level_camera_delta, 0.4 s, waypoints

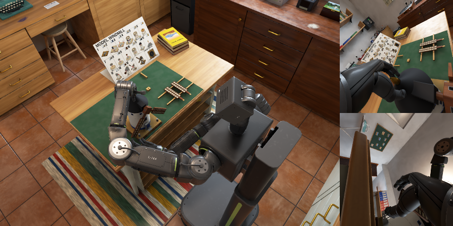R -225 1162 697, -72 0 70, -50 -70 -51, 51, tips 13 8 104, 20 71 105, 5 71 105, -8 34 55, -18 33 50. L -221 970 850, -1 100 2, 5 2 -100, 33, tips 13 -17 104, 20 -63 105, 5 -62 105, -8 -34 55, -18 -33 50. Base. Camera 1226, -3 80 60, 100 3 0

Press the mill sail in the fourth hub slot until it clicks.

R505490514500500499499t500500500i500500500m500500500l500500500 L502518497497502499485t495487498i500500501m502516496r500500500l500500500 B500500500
